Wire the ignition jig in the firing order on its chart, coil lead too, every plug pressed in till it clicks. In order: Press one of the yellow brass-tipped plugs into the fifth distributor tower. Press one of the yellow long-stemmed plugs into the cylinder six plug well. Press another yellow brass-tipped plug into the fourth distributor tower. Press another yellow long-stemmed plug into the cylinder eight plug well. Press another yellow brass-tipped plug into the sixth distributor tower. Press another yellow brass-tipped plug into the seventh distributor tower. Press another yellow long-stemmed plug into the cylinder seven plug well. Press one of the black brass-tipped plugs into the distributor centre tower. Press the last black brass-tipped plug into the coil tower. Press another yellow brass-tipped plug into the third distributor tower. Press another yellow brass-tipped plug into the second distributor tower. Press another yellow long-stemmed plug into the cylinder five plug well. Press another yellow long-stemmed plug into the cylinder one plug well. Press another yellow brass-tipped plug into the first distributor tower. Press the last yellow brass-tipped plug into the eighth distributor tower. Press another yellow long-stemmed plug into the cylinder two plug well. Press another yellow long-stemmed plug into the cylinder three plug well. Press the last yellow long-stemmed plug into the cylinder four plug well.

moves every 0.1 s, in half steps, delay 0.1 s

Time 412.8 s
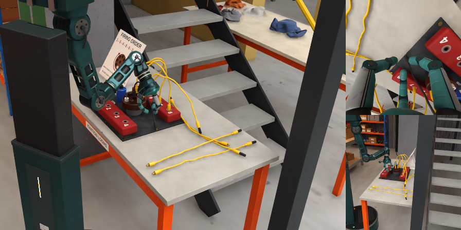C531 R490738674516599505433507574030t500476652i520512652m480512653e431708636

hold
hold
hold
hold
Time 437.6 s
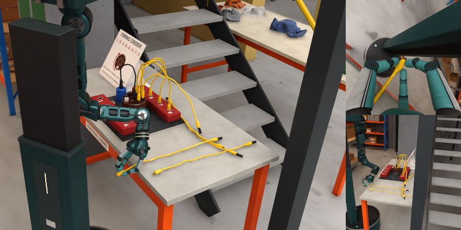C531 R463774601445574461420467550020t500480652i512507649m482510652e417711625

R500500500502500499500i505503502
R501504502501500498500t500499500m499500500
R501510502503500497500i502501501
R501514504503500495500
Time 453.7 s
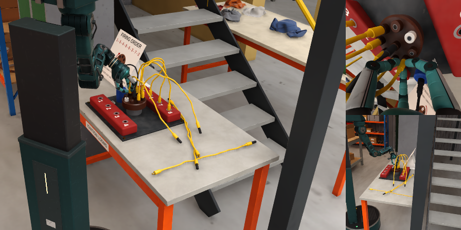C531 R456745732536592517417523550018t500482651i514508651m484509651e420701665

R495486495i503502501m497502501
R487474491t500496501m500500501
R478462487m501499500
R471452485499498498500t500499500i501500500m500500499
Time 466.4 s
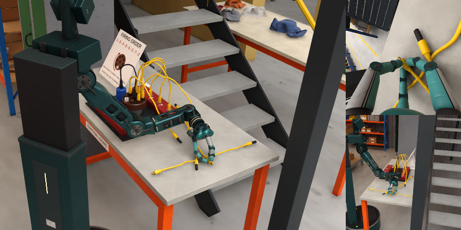C531 R556770625532572438467569564013t500490650i515509653m486508653e471746646

Rt500498500i501501500m499501500
Rt500497500i502501500m498501500
Rt500493500i504502499m495503499
Rt500492501m496502499
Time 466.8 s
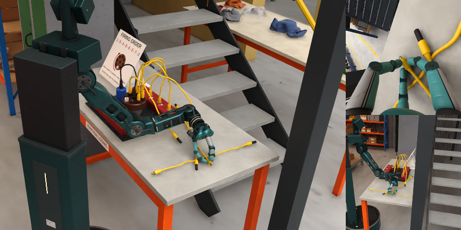C531 R556770625532572438467569564017t500488650i517510653m484509653e471746646

Rt500492502
Rt500495502i501500500
hold
hold
hold
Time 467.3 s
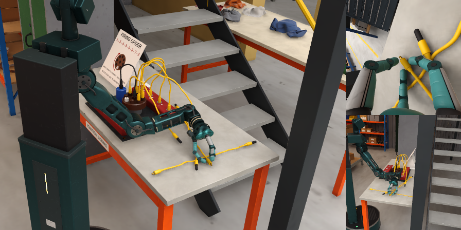C531 R556770625532572438467569564028t500479652i520511652m481511652e471746646

hold
R499506496504506501500t500499500
R500510494507510504500t500502500i498499500m501499500
R501508496507508504500t500504501i496498501m503498501
Ri497498501
R499506498t500504500i497498501m503499501
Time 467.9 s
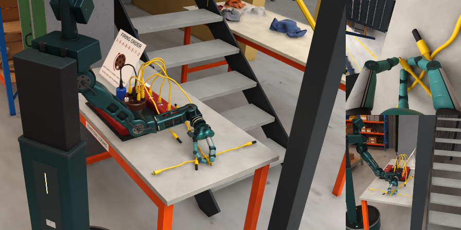C531 R556770624528575440470567568023t500480652i517510652m482510652e474744647

Rt500503500m503498501
Rt500504498i495497498m504498498
Rt500509495i488493493m511494493
Rt500512493i483490489m516491489
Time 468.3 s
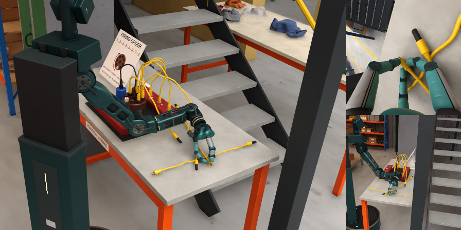C531 R556770624528575440470566568016t500485652i514508653m485509653e474744647

R501502496m515491491
R508492481498502501500t500509495i481489487m519489488
R517480462496506499500
R526466440495508497500t500506497i480489487
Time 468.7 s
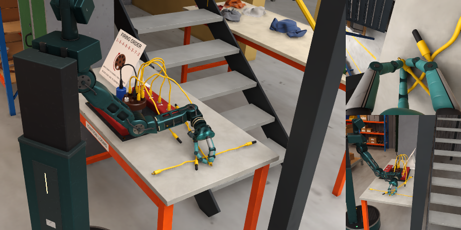C531 R556770623527575439470566568009t500492648i513507651m486508651e474744646

R530458424495510497500m520489488
R527458412498516499500i480489487m520489488
R523464407499520498500i480490487m520490488
R514472403502522499500i480490487m520490488
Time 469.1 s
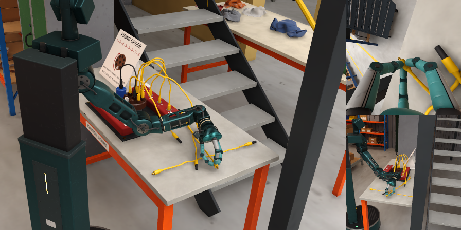C531 R562763608523573435476569569009t500492648i513507651m486508651e481740641

R503480402502524499500i480490487m520490488
R489484402502524499500i480490487m520490487
R477488403502524501500i479490487m520490487
R460492409502526501500i479490487m520490488
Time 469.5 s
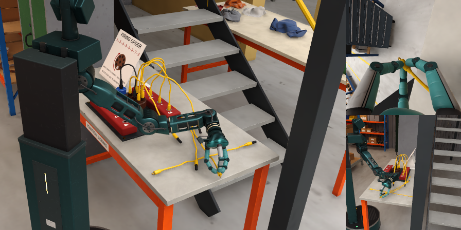C531 R562758587512573433488568573009t500492648i513507651m486508651e488733632

R447494417502526499500t500505498i479490487m520491488
R432496429502526499500i479491487m521491488
R422498438504526499500i479491487m521491488
R415498450504528499500i479491487m521491488
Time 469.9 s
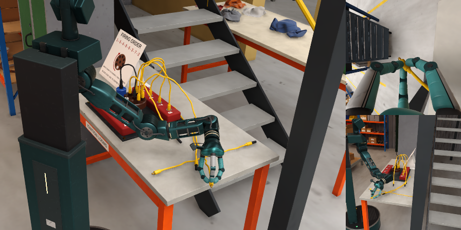C531 R552757570500575434501566575009t500492648i513507651m486508651e487735623

R408500458502528501500i479491487m521491488
R405504467502526501500t500504498i479491487m521491488
R402508474502526501500i479492488m521492488
R403510484504526499500i479492488m520492488
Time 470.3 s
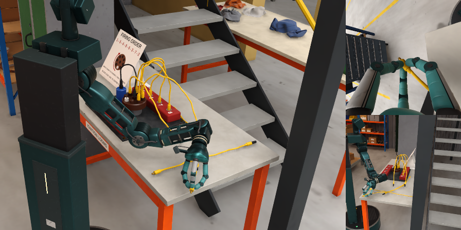C531 R533757561488577437516564575009t500492648i513507651m486508651e480742618

R402512490504526499500i479492488m520492488
R402518497504526499500t500503498i479493487m520493488
R403524503504526499500i479493487m520493488
R406532510506526500500i479493487m520493488
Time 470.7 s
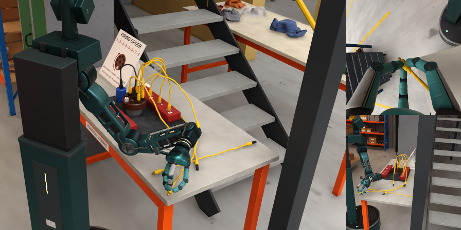C531 R512760559478579442530562573009t500492648i513507651m486508651e470750616

R411538515504526499500t500504498i478493487m521493487
R422538518500518500500i478492486m522492487
R437536519496508501500i477492486m522492487
R453530517496502501500i477492486m522493487
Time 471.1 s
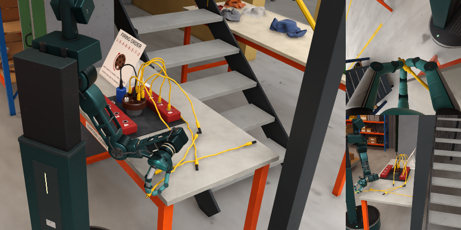C531 R494767561470580449542559568009t500492648i513507651m486508651e459757617

R466522511i477493486m522493487
R483512505498500501500i477493486m522493487
Ri477493486m522493487
R500500500500500500500i477493486m522493487
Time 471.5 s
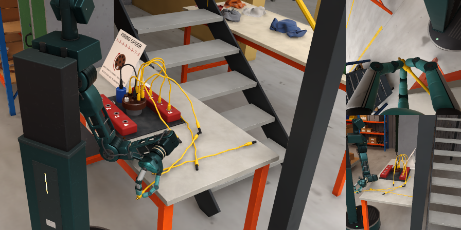C531 R486772564470579447543561567009t500492648i513507651m486508651e451761619

Rt500503499i477493486m522493487
Ri477493486m522493487
Ri477493486m522493487
Ri477493486m523493487
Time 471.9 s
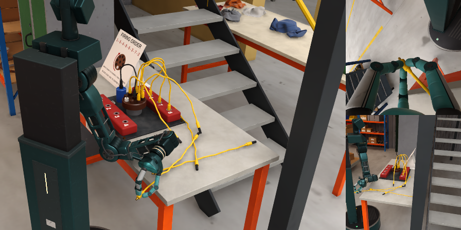C531 R486772564470579447543561567009t500492649i513507651m486508651e451761619

Ri477493486m522493487
Ri477493487m522494488
Rt500502499i485495492m515495492
R500500500t500501500i496499499m504499499
Rt500499500i501500500m499500500
Rt500498500i501501500m499501500
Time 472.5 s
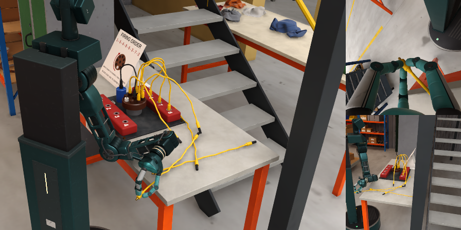C531 R486772564470579447543561567011t500492649i514508652m485508651e451761619

Rt500497500i501501499m499501499
Rt500497500i501501499m499501499
Rt500497500i502501499m498501499
hold
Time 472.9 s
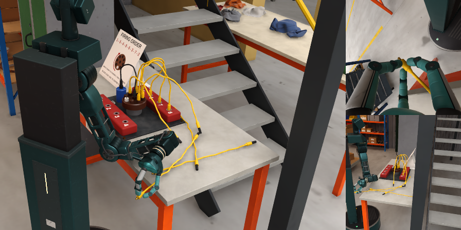C531 R486772564470579447543561567016t500488649i516509651m484509651e451761619

Rt500496501i501501500m499501500
Rt500494502i502501501m500500501
R501496502t500494503m499500502
R503486505t500495502
